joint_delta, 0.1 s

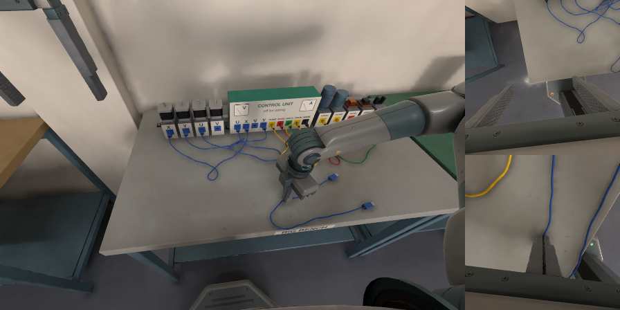R joints 92 48 -115 136 -108 76 164, 417 -232 16, 1 -5 -100, -96 -28 0, 2. L joints 140 48 -107 113 128 -97 62, 455 257 423, 0 0 -100, 0 -100 0, 128. Torso joints 733. Base. Camera 133 -9 595, 65 -8 -75, -12 -99 0

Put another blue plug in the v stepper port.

R497498501499496498502520 L500500500499500500500500 B500500500
